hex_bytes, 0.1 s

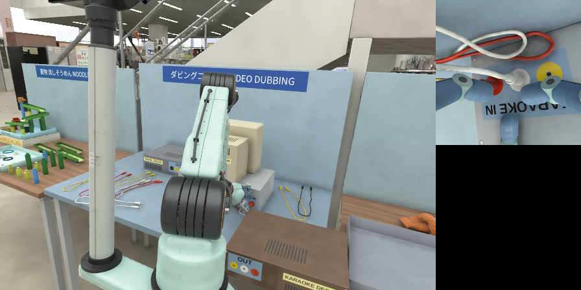R 140 557 1011, 56 60 57, -28 -51 81, 29, tips 0 -24 134, 18 11 133, -19 12 133. Base. Camera 622, 1 29 96, 100 -4 0

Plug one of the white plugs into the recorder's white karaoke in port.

7DC81379C8C5837880C96800812802800800800800800800800800800
